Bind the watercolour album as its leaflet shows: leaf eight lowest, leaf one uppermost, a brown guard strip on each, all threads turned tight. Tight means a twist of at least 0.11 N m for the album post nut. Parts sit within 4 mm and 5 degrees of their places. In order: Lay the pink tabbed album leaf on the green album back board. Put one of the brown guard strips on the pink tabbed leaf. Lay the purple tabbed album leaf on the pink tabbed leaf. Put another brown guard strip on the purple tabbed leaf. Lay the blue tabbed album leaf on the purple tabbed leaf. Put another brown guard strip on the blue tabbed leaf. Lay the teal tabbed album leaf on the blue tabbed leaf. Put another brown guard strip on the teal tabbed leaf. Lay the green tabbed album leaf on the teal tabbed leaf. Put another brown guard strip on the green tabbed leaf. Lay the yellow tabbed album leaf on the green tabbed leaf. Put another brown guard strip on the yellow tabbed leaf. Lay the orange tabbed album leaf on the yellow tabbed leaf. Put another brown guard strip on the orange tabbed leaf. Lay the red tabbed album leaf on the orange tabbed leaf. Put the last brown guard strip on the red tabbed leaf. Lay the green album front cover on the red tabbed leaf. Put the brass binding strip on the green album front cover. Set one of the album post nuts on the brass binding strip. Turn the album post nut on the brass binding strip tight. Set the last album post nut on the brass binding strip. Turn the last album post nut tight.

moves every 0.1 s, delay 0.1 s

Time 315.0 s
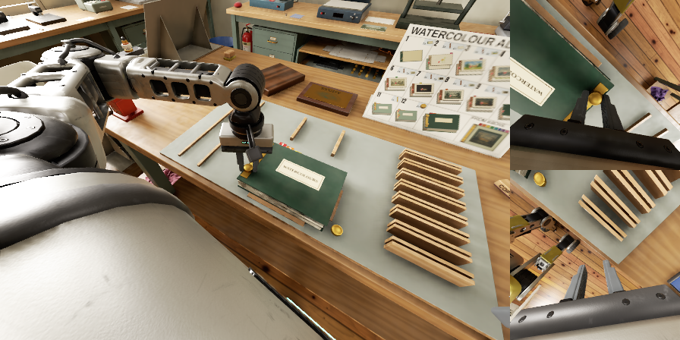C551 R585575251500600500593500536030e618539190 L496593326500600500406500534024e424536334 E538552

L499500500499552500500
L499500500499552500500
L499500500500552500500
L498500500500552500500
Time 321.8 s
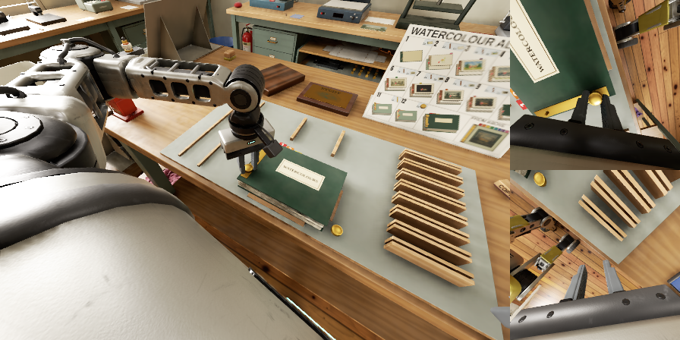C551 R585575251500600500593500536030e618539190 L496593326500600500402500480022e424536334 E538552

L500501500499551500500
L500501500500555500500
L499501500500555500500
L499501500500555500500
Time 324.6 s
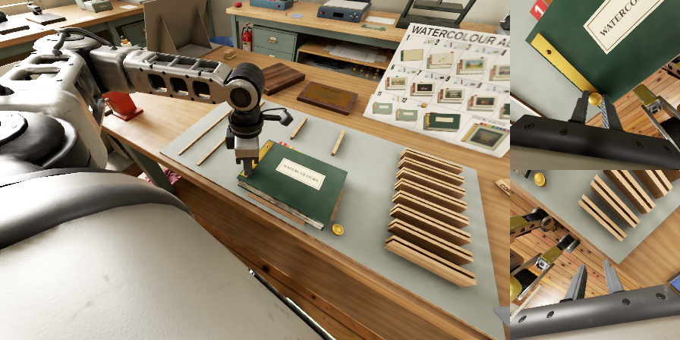C551 R585574251500600500593500536030e618539190 L496593326500600500503500400033e424533335 E538552

hold
hold
L500500499500498500500
L500500500500492500500e501497500
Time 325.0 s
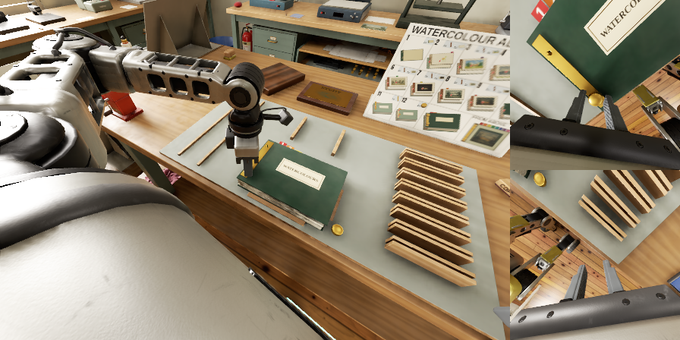C551 R585575251500600500593500536030e618539190 L496593326500600500506500400032e424533335 E538552

L500500500500483500500
L500501500500467500500
L500500500500453500500
L500499500500446501500
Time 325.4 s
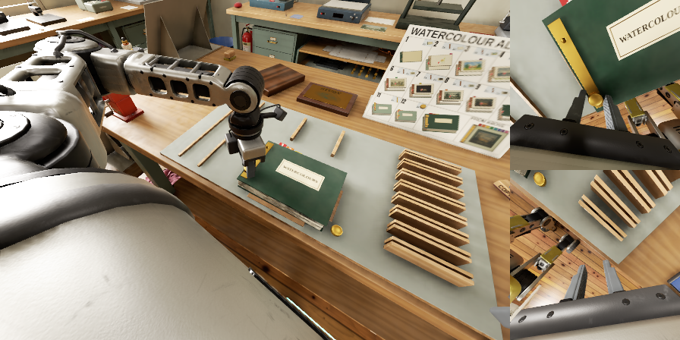C551 R585576251500600500593500536030e618540190 L496594326500600500550500413032e424534335 E538552

L500500500500445501500
L500500500500445500500e500499500
L500500500501445500500
L500500500501445500500
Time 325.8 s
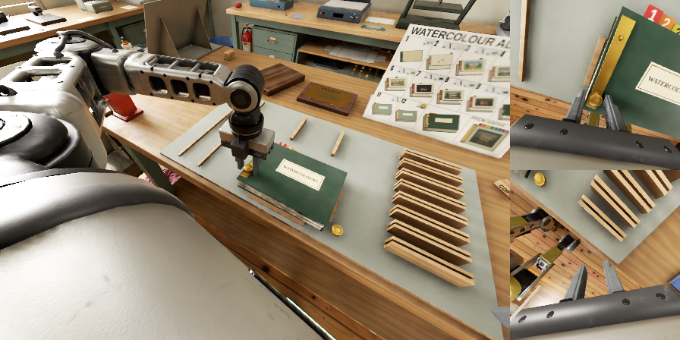C551 R585575251500600500593500536030e618539190 L496593326500600500599500489032e424534335 E538552

L500500500500446500500
L499500500500446500500
L500500500500445500500
L500500500500445500500e501499500
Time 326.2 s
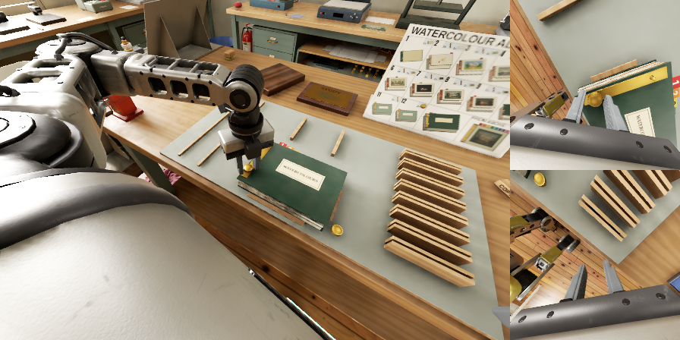C551 R585575251500600500593500536030e618539190 L496593326500600500575500566032e424535334 E538552

L500500500500445500500
L500500500500445500500
L500500500500445500500
L500500500500445500500
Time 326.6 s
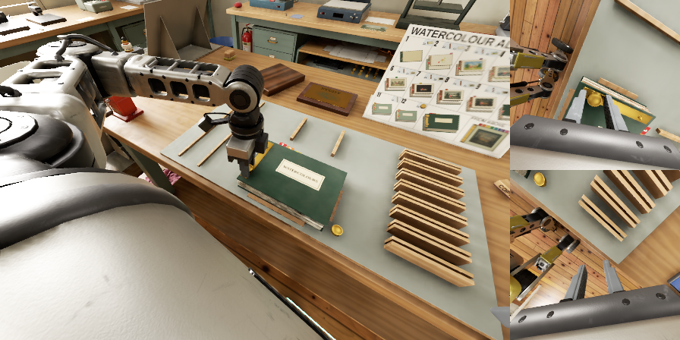C551 R585575251500600500593500536030e618539190 L496594326500600500511500599032e424536334 E538552

L500500500500446500500e501500500
L500500500500446500500
L500500500500445500500
L500501500500445500500
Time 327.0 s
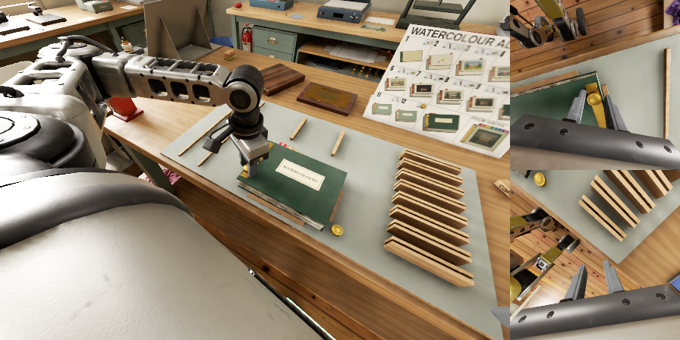C551 R585575251500600500593500536030e618539190 L496594326500600500426500568032e424536334 E538552

L500500500500445500500e501500500
L500500500500445500500
L500500500500445500500
L500500500500445500500
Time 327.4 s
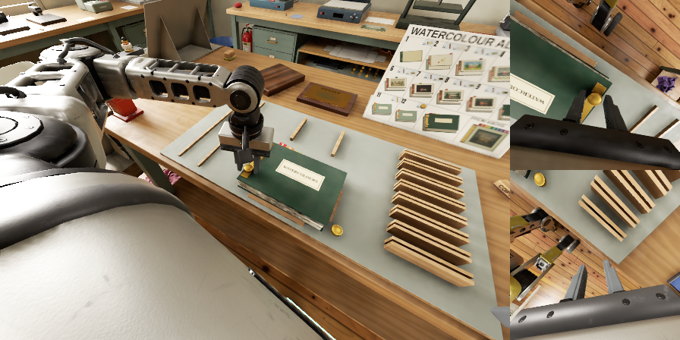C551 R585575251500600500593500536030e618539190 L496594326500600500400500501032e424537334 E538552

L500500500500449500500
L500500500500469500500e500499500
L500500500500489500500
hold
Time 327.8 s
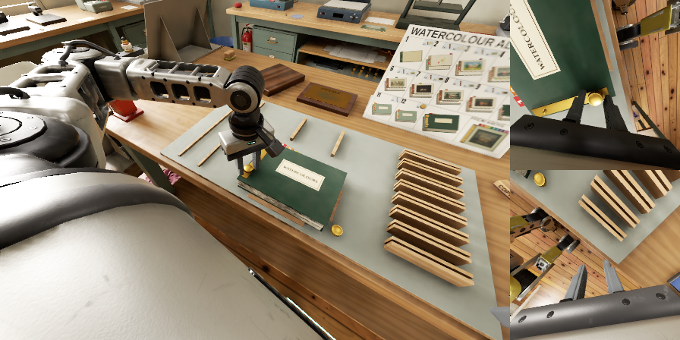C551 R585576251500600500593500535030e618540190 L496594326500600500412500453032e424537334 E538552

L500500500
L500500500500501500487
hold
hold
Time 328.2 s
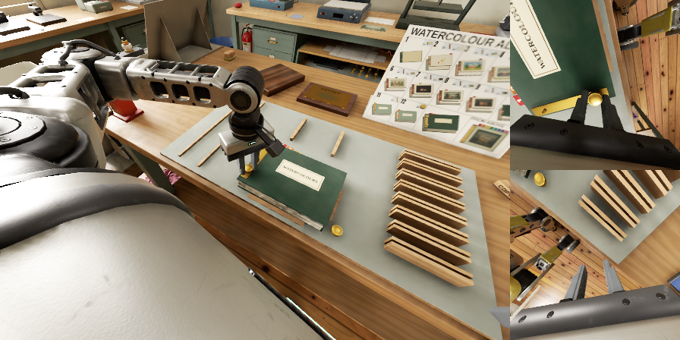C551 R585576251500600500593500536030e618540190 L496594326500600500411500454024e424537334 E538552

hold
L500500500500501500495
L500500500500508500500
L500500500500517500500
L500501500500533500500
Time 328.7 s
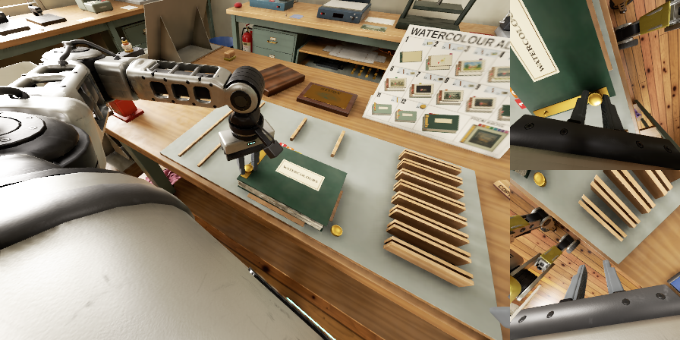C551 R585576251500600500593500536030e618540190 L496594326500600500404500472024e424537334 E538552

L500501500500548500500
L500500500499554500500
L500500500499554500500e500496501
L499500500500554500500
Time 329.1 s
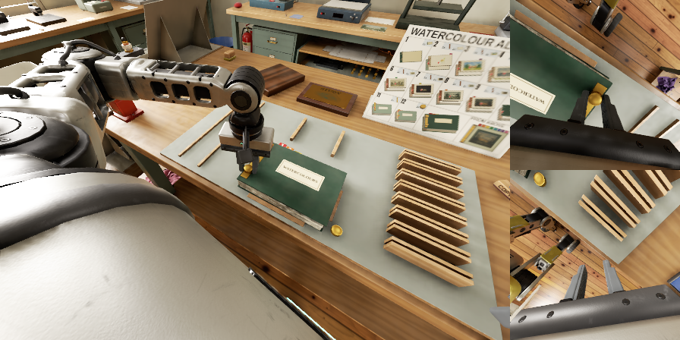C551 R585575251500600500593500536030e618539190 L496594326500600500413500550024e424536334 E538552

L499500500500555500500
L499500500500555500500
L499500500500555500500
L499500500500555500500
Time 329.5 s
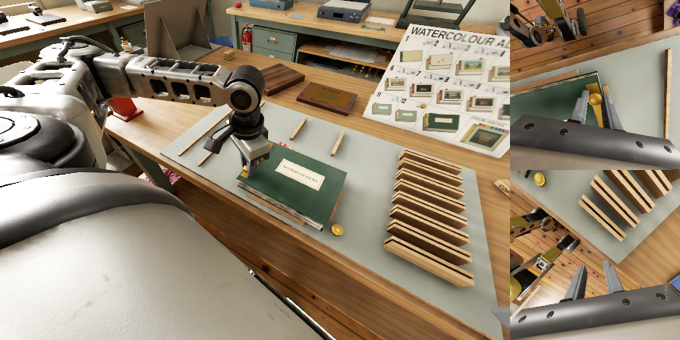C551 R585575251500600500593500536030e618539190 L496594326500600500469500595024e424536334 E538552

L499500500500555500500e499497500
L499500500500555500500
L499500501500555500500
L499500501500555500500
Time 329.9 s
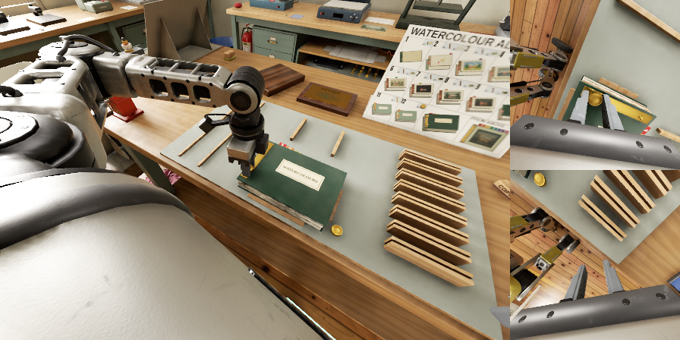C551 R585575251500600500593500536030e618539190 L496594326500600500550500586024e424536335 E538552

L499500501500554500500
L499500501500554500500e501497500
L499500501500555500500
L499500501500555500500
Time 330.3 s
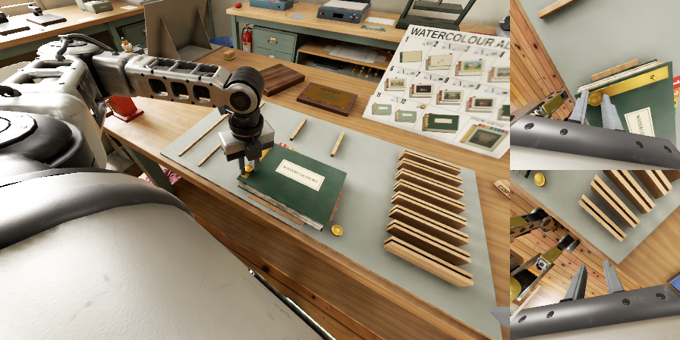C551 R585576251500600500593500535030e618540190 L496594325500600500598500521024e424535335 E538552

L499500501500555500500
L500500501500555500500
L500500501500555500500e500497501
L500500501500555500500
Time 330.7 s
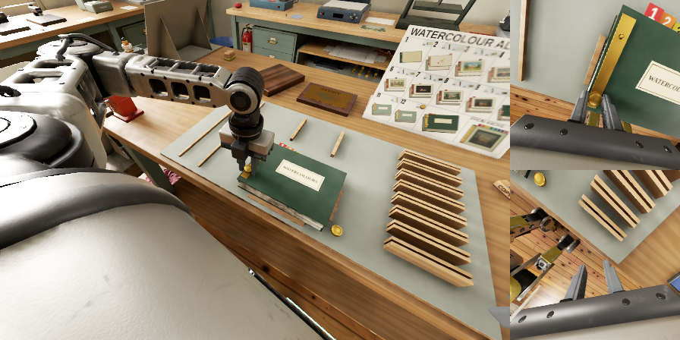C551 R585576251500600500593500536030e618540190 L496594325500600500581500441024e424534335 E538552

L500500501500554500500
L500500501500554500500
L500500501500551500500
L500500501500532500500
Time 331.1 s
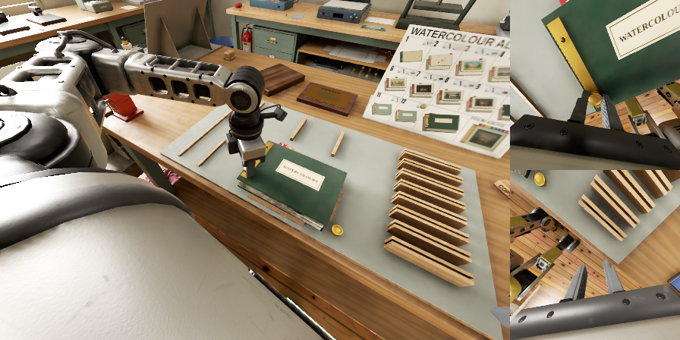C551 R585575251500600500593500536030e618539190 L496594326500600500508500400024e424534335 E538552

L501500501500511500500
hold
hold
L500500500500500499510
L500500500500500499509
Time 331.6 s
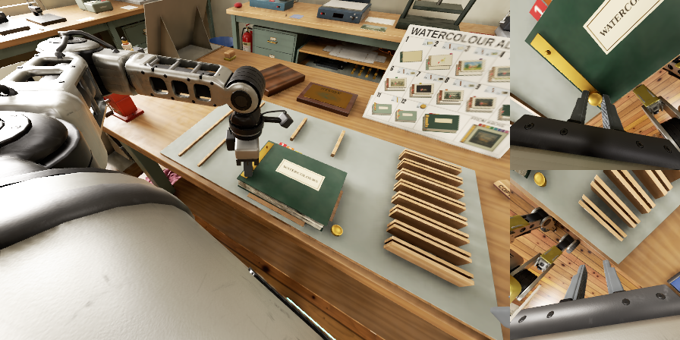C551 R585575251500600500593500536030e618539190 L496594326500600500503500400024e424534335 E538552

hold
L501500500
L501500500500496500500
L500500500500488500500
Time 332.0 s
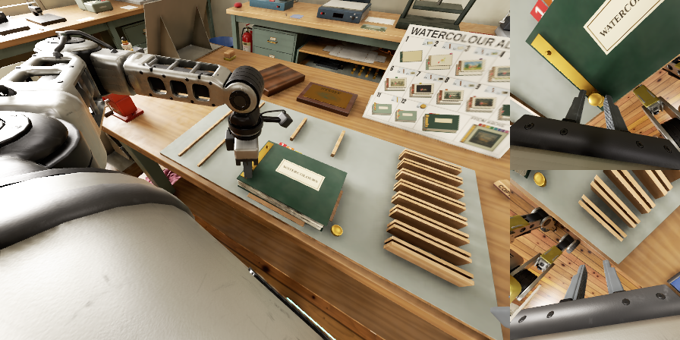C551 R585575251500600500593500536030e618539190 L496594326500600500504500400033e424534335 E538552

L499500500500475500500e501498500
L500500500500459500500
L500500500500449500500
L500500500500446501500
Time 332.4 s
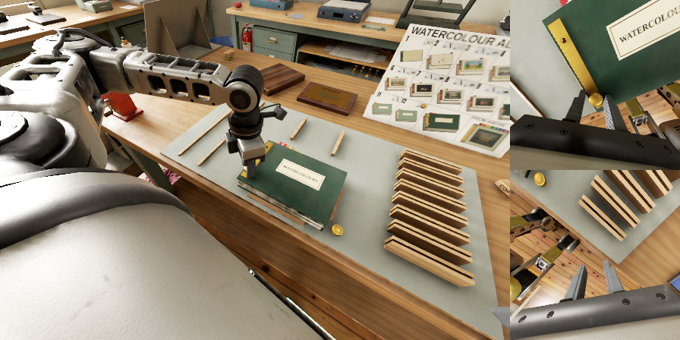C551 R585575251500600500593500536030e618539190 L496593326500600500549500413033e424534335 E538552

L500500500500445501500
L500500500500445500500e500498500
L500500500500445500500
L500500500500445500500
